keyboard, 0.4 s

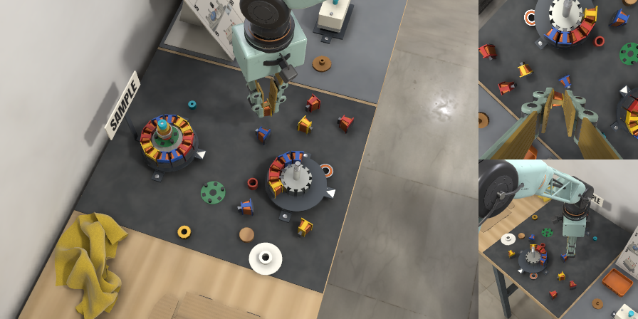R 11 1018 648, -2 100 1, -94 -2 -35, 21. Camera 1131, -4 89 45, 100 5 0

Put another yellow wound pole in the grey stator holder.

> d64 r5 s75 q23 x9
